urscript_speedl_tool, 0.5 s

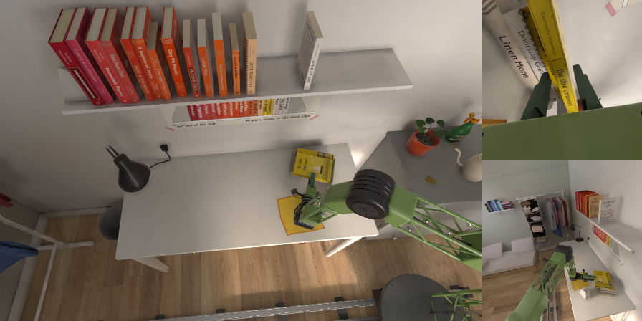R 354 1238 622, 28 3 96, 1 -100 3, 40. Base. Camera 2093, -1 87 50, 100 2 0

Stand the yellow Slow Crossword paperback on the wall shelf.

speedl(in_tool([0.000, 0.002, 0.046, 0.00, 0.00, 0.00]), a=5)
rq_move(156)
set_base([0.000, 0.000, 0.000])
